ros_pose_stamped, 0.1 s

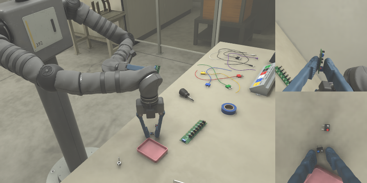R 692 -99 836, 0 0 -100, 86 50 0, 20. L 634 58 1021, 98 -9 17, -19 -67 72, 9. Camera 1027 -682 1490, -46 70 -55, 87 49 -9
right_pose: {position: {x: 0.6917, y: -0.0991, z: 0.8362}, orientation: {x: -0.498, y: -0.867, z: 0.000, w: 0.001}}
right_gripper: {position: 0.0205}
left_pose: {position: {x: 0.6338, y: 0.0582, z: 1.0214}, orientation: {x: 0.603, y: 0.227, z: 0.687, w: 0.336}}
left_gripper: {position: 0.0094}

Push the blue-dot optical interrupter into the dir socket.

right_pose: {position: {x: 0.6917, y: -0.0990, z: 0.8311}, orientation: {x: -0.498, y: -0.867, z: 0.000, w: 0.000}}
right_gripper: {position: 0.0103}
left_pose: {position: {x: 0.6337, y: 0.0581, z: 1.0213}, orientation: {x: 0.604, y: 0.226, z: 0.687, w: 0.336}}
left_gripper: {position: 0.0002}
